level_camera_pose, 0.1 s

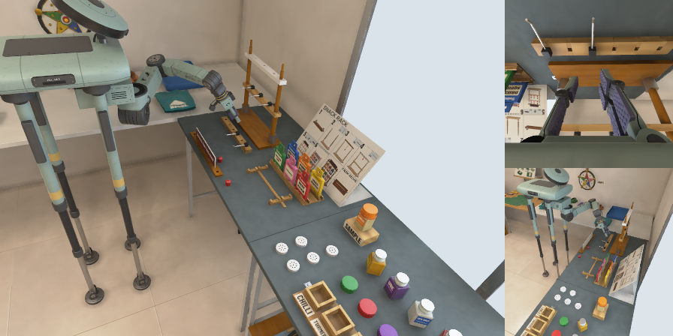R -8 834 1450, 48 85 22, -42 0 91, 36. Base. Camera 1772, 6 62 78, 100 -9 0
R498708612548585522458500591036 B500500500

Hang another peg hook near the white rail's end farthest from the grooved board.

R495716613546586522458500591036
